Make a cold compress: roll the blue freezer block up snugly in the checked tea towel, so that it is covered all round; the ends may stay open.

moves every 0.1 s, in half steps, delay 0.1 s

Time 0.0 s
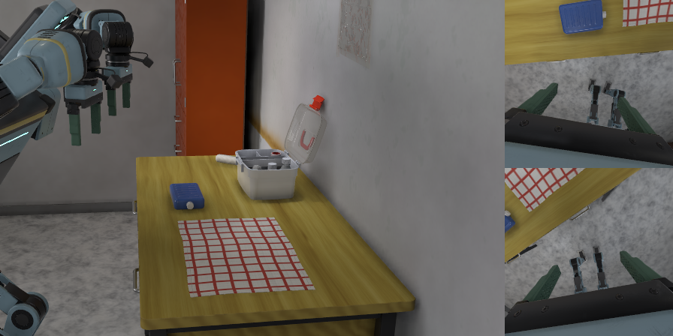C516 R406588598500600499486499401110e377552530 L408589684500600500486500401110e364535747

hold
B502499501
B506495504
B512489508
B519484513
B525479517
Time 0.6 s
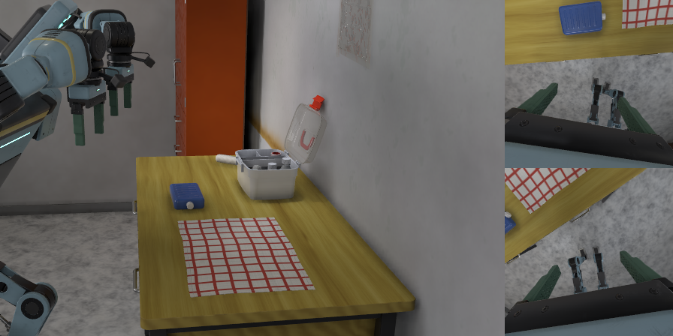C516 R409588597500600499488499401110e381552529 L410588682500600500488500401110e364535746

B530475520
B535472523
B539470525
B541467527
B543465528
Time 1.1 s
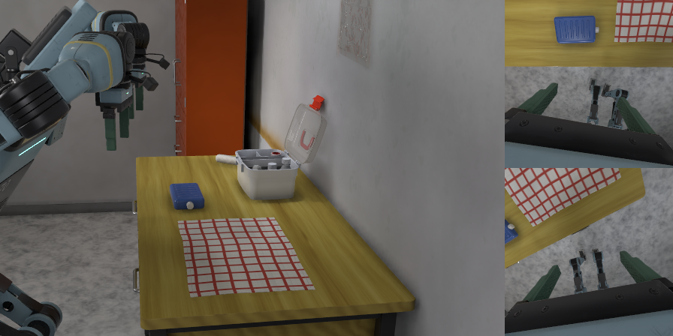C516 R429588589500600499496499400110e404552519 L422588674500600500496500400110e371535734

B544464529
B544465530
B544466529
B542467528
B539469526
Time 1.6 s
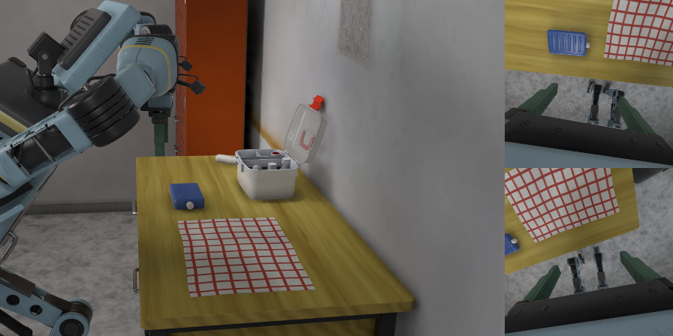C516 R455588582500600499507499400110e438552510 L439589665500600500507500400110e381535720

B535471523
B531475520
B525479517
B520484514
B514488510
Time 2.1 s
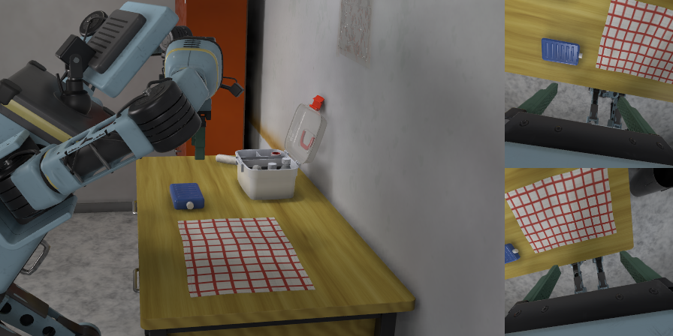C516 R474588578500600499515499401110e465552505 L452589660500600500515500401110e391535709

B508493505
hold
hold
hold
hold
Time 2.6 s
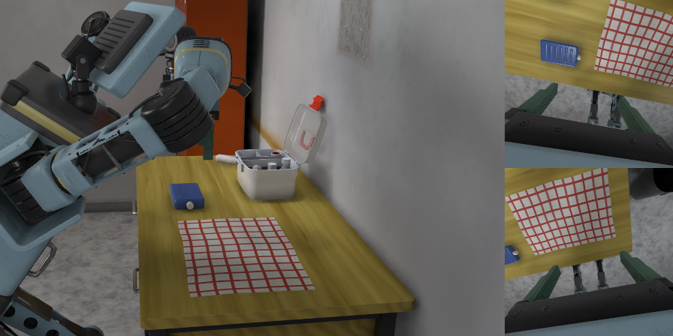C516 R477588578500600499517499401110e471552504 L454589660500600500517500401110e393535707

hold
hold
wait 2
L499500502
L500500506
L499498513501500498500
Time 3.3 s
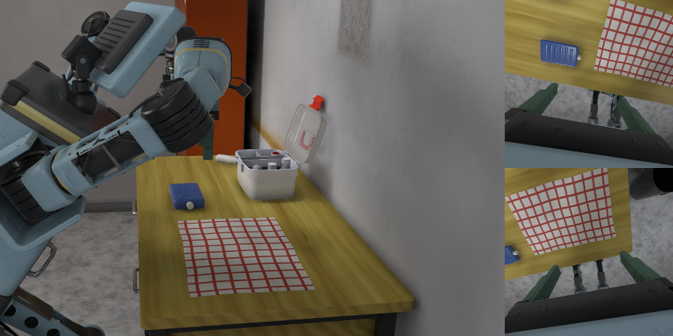C516 R477588577500600499517499401110e471552504 L454589660500600500517500401110e393535707

L499496519e484500502
L497496524501500498500e480500502
L496494531502498496500e475502507
L494494536502498496500e470504509
L492496542502500494500e465508512
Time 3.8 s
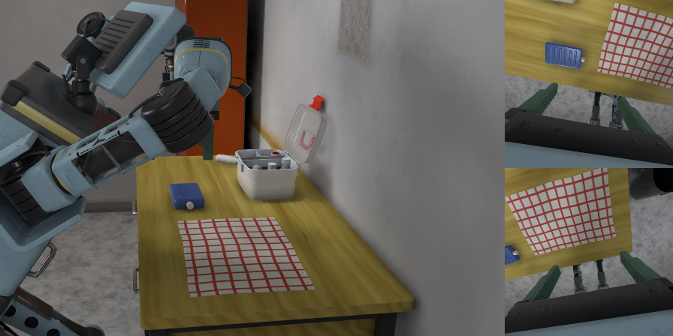C516 R477588577500600499517499401110e471552504 L453588665502600500517500401110e388536708

L489496547e462512513
L487496553500500496500e460514514
L484496554500500494500e455516514
L482500555500502494500e455520516
L479504558500504496500e455526516
